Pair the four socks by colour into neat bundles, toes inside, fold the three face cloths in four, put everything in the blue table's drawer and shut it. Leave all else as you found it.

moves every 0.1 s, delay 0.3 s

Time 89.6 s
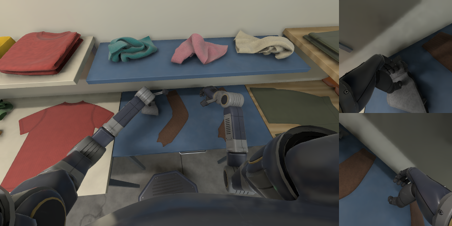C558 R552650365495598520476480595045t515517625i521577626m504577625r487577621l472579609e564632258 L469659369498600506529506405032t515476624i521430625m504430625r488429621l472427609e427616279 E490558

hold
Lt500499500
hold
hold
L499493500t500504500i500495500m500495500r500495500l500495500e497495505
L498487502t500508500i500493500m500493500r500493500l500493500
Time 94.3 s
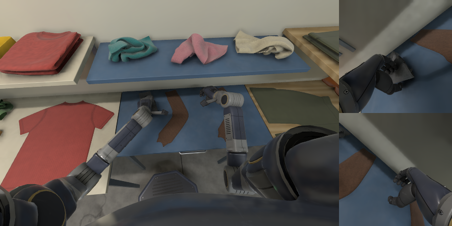C558 R552650365495598520476480595045t515517625i521577626m504577625r487577621l472579609e564632258 L471662354497598521511521403042t515482624i521424625m504425625r488424621l472422609e424627257 E490558

Lt500499500i500501500m500501500r500501500l500501500
L499502500t500495500i500505500m500505500r500505500l500505500
L499501501
L499501502i500504500m500504500r500505500l501505500
L499502502t500496500i500505500m500504500r500505500l501505500
L499502502m500504500r500505500l500505500
Lt500496500i500504500m500504500r500505500l500505500
L500502501t500496500i500505500m500504500r500505500l500505500
L500502502t500495500m500504501r500505500l500505500
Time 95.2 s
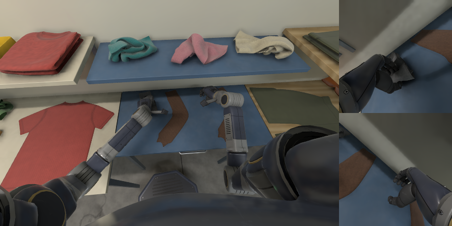C558 R552650365495598520476480595045t515517625i521577626m504577625r487577621l472579609e564632258 L471662355497598521511521403033t515477624i521429625m504429625r488430621l472428609e424626258 E490558

L499502502t500495500i500505500m500504501r500505500l500505500
L499502501t500495500i500505500m500504501r500505500l500505500
L499503502t500494500i500505500m500505500r500505500l500506500
L499503502t500493500i500506500m500506500r500506500l500506500
L499503502t500492500i500506500m500506500r500506500l500506500
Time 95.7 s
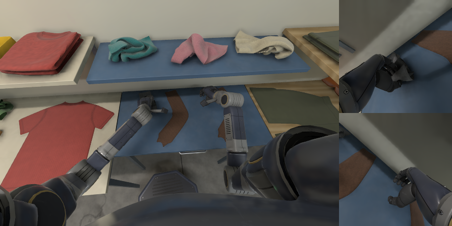C558 R552650365495598520476480595045t515517625i521577626m504577625r487577621l472579609e564632258 L471662357497598521511521403023t515473625i521435625m504436625r488438622l472437609e424626260 E490558

L499503502t500497499i500507500m500506500r500506500l500506500
Li500508499m500506499r500506499l500506500
L499503499i500509499m500507499r500506499l501506500
Li500506499m500507499r500506499
L500503498t501484496i499509497m501503498r500503500l501500500
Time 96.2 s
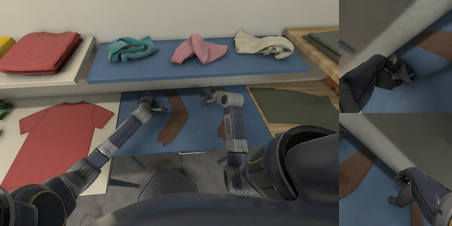C558 R552650365495598520476480595045t515517625i521577626m504577625r487577621l472579609e564632258 L470662358497598521511521403016t515472626i521440627m504442626r488445622l472446610e424625262 E490558

Lt502468490i498516493m501507496r500502500l500499500
Lt505456481i498523489m501510494
Lt505458479i498524488m501511494
Lt506460480i499525488m501512494r500502499l500501500
Li498526488r500503499
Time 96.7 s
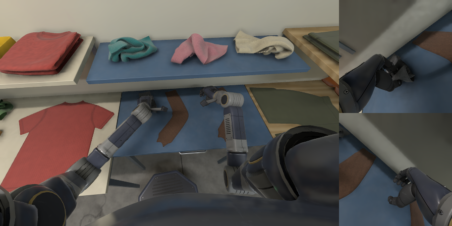C558 R552650365495598520476480595045t515517625i521577626m504577625r487577621l472579609e564632258 L470661358497598521511521403011t515470625i521444627m504445625r487450622l473450610e424625262 E490558

Lt505461480
Lm501513494r501503499
Lt505460480i497527488
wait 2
Lm500514494
Li497528487
Lt505459479
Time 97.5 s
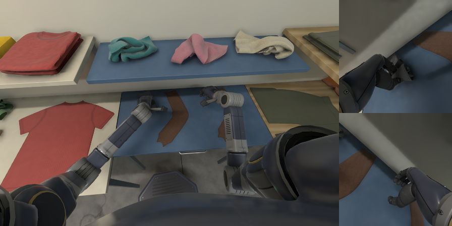C558 R552650365495598520476480595045t515517625i521577626m504577625r487577621l472579609e564632258 L470661359497598521511521403007t515466624i522443627m504445626r487450623l472451610e424625262 E490558

hold
L500503498i497528487m503514493
L500502497
L500499496
L501496496499499500500
L500492497
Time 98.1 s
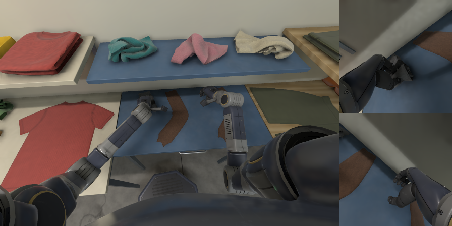C558 R552650365495598520476480595045t515517625i521577626m504577625r487577621l472579609e564632258 L470661359497598521511521403007t515466625i522444627m502446626r487451622l472451610e424625262 E490558

L500489498500499499500
L499488500499498499500
L499487504499498500500
L499488507499498500500
L498491509499497500500
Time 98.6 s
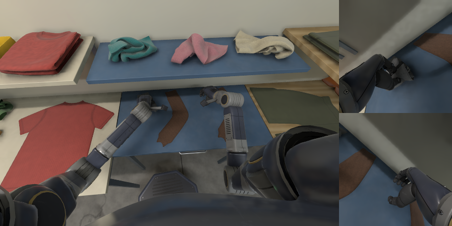C558 R552650365495598520476480595045t515517625i521577626m504577625r487577621l472579609e564632258 L470658357497598520513520403006t515466625i522444627m504446626r487451622l472451610e424625262 E490558

L497493510499497500500
L497496510499497500500
L496497512499497500500
L496498512499497499500
L496498512498496499500
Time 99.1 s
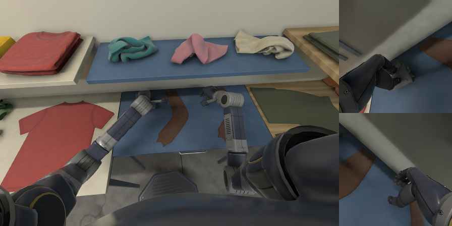C558 R552650365495598520476480595045t515517625i521577626m504577625r487577621l472579609e564632258 L470653361497598518517518403006t515466625i522444627m504446626r487451622l472451610e424622268 E490558

L496499512498496500500
L496501512498497500500
L496502511497497499500
L497503511497497499500t506458479e502489515
L497505511496498499500
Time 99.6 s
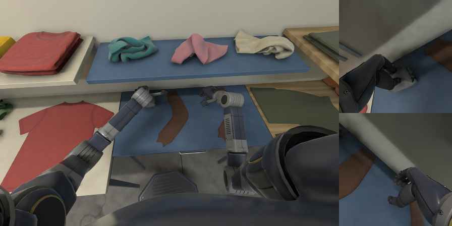C558 R552650365495598520476480595045t515517625i521577626m504577625r487577621l472579609e564632258 L468652369496599514524515404006t515466625i522445627m504446626r487451622l472451610e425618276 E490558

L496506511495498498500
L496507510495498498500
L496507508495498498500
L497507506494499498500
L498506504495499498500
